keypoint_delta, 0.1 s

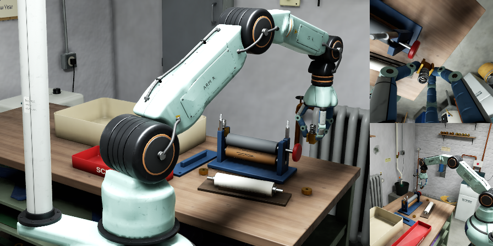R 382 480 1403, -1 100 -1, 85 0 -53, 15, tips 0 -33 146, 5 4 146, -6 4 146. Base. Camera 638, 0 30 95, 100 0 0

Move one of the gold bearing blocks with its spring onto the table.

R526543482496500502504500498t500519493i479487484m519487484 B500500500
